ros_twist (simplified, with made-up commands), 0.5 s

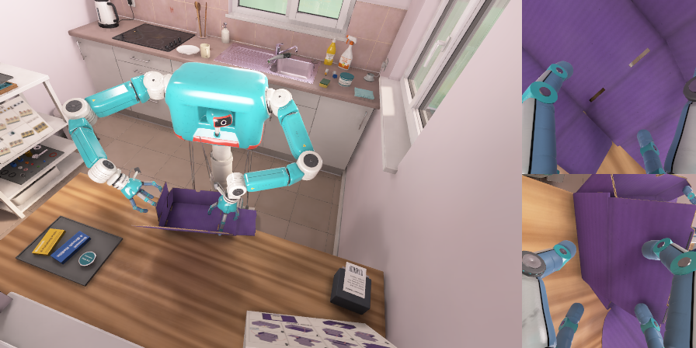R 441 -190 975, -5 70 -71, 67 55 49, 85, tips 0 -49 123, 49 0 123, 0 49 123, -49 0 123. L 429 95 921, 2 -25 -97, -100 -7 0, 126, tips 0 96 108, 54 0 128, 0 -94 110, -55 0 127. Base. Camera 1042 236 1840, -69 0 -72, -10 99 10

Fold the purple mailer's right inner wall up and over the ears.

right_twist: {linear: {x: -0.003, y: 0.065, z: -0.005}, angular: {x: 0.00, y: 0.00, z: 0.00}}
right_gripper: {position: 0.087}
right_thumb: {thumb_x: 0.000, thumb_y: 0.000, thumb_z: 0.000}
right_index: {index_x: 0.002, index_y: 0.000, index_z: 0.000}
right_middle: {middle_x: 0.000, middle_y: 0.000, middle_z: 0.000}
right_ring: {ring_x: -0.002, ring_y: 0.000, ring_z: 0.000}
left_twist: {linear: {x: 0.000, y: 0.000, z: 0.003}, angular: {x: 0.00, y: 0.00, z: 0.00}}
left_gripper: {position: 0.126}
left_thumb: {thumb_x: 0.000, thumb_y: -0.012, thumb_z: 0.006}
left_index: {index_x: -0.003, index_y: 0.000, index_z: -0.003}
left_middle: {middle_x: 0.000, middle_y: 0.013, middle_z: 0.005}
left_ring: {ring_x: 0.006, ring_y: 0.000, ring_z: 0.002}
cmd_vel: {linear: {x: 0.000, y: 0.000}, angular: {z: 0.000}}
